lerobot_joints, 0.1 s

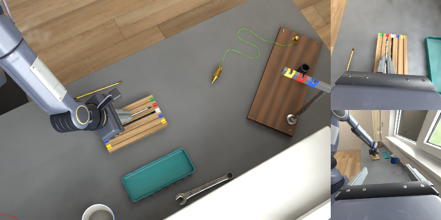R joints 3 1 -2 112 62 66 63, 413 -93 1111, 27 93 -25, 96 -25 14, 110. L joints -6 31 -36 105 120 -41 114, 418 503 836, -2 61 -79, 100 3 0, 4. Torso joints 420. Camera 755 380 1908, -27 20 -94, 43 90 7
{"right_j1.pos": 3.4, "right_j2.pos": 0.6, "right_j3.pos": -1.7, "right_j4.pos": 112.0, "right_j5.pos": 61.8, "right_j6.pos": 66.4, "right_j7.pos": 62.9, "right_grip.pos": 100, "left_j1.pos": -6.1, "left_j2.pos": 31.2, "left_j3.pos": -35.9, "left_j4.pos": 104.7, "left_j5.pos": 119.8, "left_j6.pos": -41.3, "left_j7.pos": 114.3, "left_grip.pos": 3, "t1.pos": 420.2}

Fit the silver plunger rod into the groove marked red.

{"right_j1.pos": 3.4, "right_j2.pos": 0.6, "right_j3.pos": -1.7, "right_j4.pos": 112.0, "right_j5.pos": 61.8, "right_j6.pos": 66.4, "right_j7.pos": 62.9, "right_grip.pos": 100, "left_j1.pos": -5.9, "left_j2.pos": 31.2, "left_j3.pos": -35.9, "left_j4.pos": 104.5, "left_j5.pos": 119.9, "left_j6.pos": -41.4, "left_j7.pos": 114.0, "left_grip.pos": 17, "t1.pos": 420.2}
